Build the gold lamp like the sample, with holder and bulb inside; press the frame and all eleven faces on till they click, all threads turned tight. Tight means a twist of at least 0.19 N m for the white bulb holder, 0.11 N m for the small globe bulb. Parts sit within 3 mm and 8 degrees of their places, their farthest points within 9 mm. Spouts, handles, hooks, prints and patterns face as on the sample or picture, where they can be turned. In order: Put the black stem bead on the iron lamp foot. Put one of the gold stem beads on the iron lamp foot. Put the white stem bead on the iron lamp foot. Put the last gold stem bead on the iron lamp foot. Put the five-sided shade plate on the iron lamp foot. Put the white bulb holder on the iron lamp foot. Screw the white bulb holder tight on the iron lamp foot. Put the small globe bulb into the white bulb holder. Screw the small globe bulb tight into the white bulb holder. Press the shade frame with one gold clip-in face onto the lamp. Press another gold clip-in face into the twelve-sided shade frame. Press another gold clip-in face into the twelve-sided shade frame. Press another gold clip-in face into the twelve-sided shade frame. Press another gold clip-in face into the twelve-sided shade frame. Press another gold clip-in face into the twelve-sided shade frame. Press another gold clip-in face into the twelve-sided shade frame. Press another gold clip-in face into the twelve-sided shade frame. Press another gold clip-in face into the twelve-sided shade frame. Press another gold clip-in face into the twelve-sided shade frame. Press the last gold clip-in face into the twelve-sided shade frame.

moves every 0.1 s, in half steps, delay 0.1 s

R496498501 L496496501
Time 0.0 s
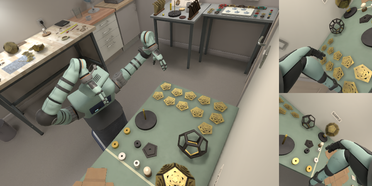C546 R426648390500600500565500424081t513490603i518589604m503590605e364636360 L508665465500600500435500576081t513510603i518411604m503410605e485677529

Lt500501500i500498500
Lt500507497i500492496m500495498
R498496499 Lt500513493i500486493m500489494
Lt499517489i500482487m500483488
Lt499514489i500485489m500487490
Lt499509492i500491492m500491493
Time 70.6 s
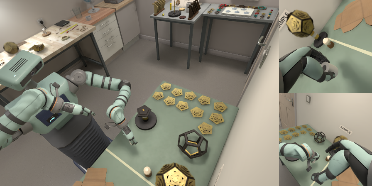C546 R422632357510592537593505463047t513499603i513580604m505537562e344605296 L458707355501600500434500576026t513481605i517443605m504441605e447683444

B529529501
L491492502 B521520501
B509509500
hold
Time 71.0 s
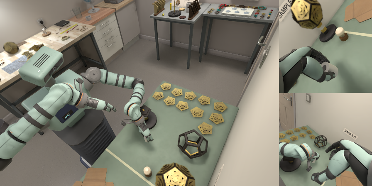C546 R442633361509592537593506463047t513499603i513580604m505537562e362605299 L478709358499600500434500575026t513481605i517443605m504441605e465683447

hold
hold
L510504501499498502500
hold
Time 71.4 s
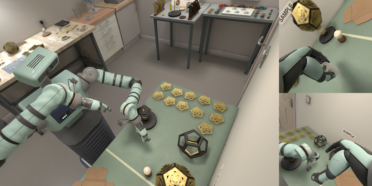C546 R438632360510592537593505463047t513499603i513580604m505537562e362605299 L474707358501600500434500575026t513481605i517443605m504441605e465683447

hold
hold
hold
hold
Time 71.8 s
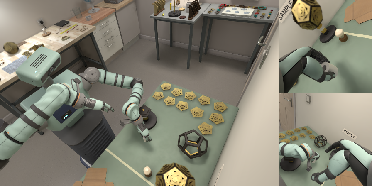C546 R439632360509592537593506463047t513499603i513580604m505537562e362605299 L476708358500600500434500575026t513481605i517443605m504441605e465683447

R501504502 L500492506
R507516504 L504486514500496500500
R517540513502498499500 L510470536500490500500
R525562522505496497500 L514452558500484500500
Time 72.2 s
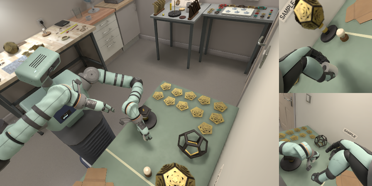C546 R440635361509592538593505463047t513499603i513580604m505537562e363606299 L476706360500600500432500573026t513481605i517443605m504441605e465683448

R530580527507496498500 L515442571500476500500t502485496
R535592531509494496500 L515436577500468500500t502483495i500510497
R537596532512492493500 L514434575500462500500t502481495i500511497m500507498
R535596529512492493500 L512438572502458501500t501480494i500512496m500508497
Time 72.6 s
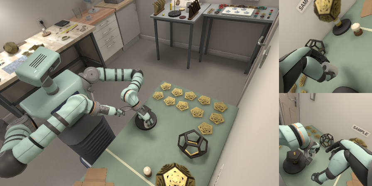C546 R448654367509590543594506468047t513499603i513580604m505537562e372616299 L480693376500600499418501558025t514480604i518443605m504441605e468673460

R536594527514490494500 L508440573502456501500
R536594527517490492500 L502440573502456501500
R536594527517490490500 L494442579502458501500
R535596529517488490500 L484450583500462500500
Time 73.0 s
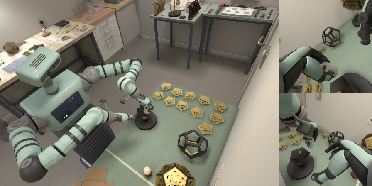C546 R457676374510584554597505476047t513499603i513580604m505537562e380633299 L482681392500600499404500529025t513480604i518444605m503442605e468657470

R535596531517490492500 L471476573500470500500
R537594532517490492500 L463502556502480501500
R537594530514492494500 L472516531502488501500
R537596532512494495500 L486518511502494501500
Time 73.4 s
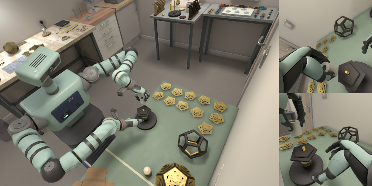C546 R465697382508576565599502485047t513499603i513580604m505537562e386655303 L476678406501600499400501509025t513480604i518444605m503442605e463644482

R536592535508496494500 L493510502
R531584536506498495500
R521558529505498497500
R509530519 L496496501500498500500
